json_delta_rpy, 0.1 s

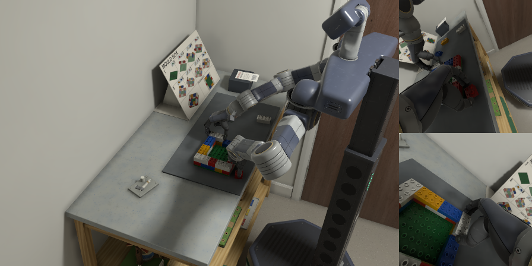R 472 112 59, 0 2 -100, 98 17 0, 58, tips 14 9 124, 23 82 125, 6 82 125, -10 43 56, -22 42 51. L 281 236 49, 0 1 -100, -44 90 0, 39, tips 15 -20 124, 23 -74 126, 6 -74 125, -10 -40 66, -21 -39 59. Base. Camera -300 1441 1269, 43 -66 -62, -83 -56 3

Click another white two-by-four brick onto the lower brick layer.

{"right": {"position": {"x": 1.8, "y": 0.2, "z": -0.9}, "grip": 0.45}, "left": {"grip": 0.40}}
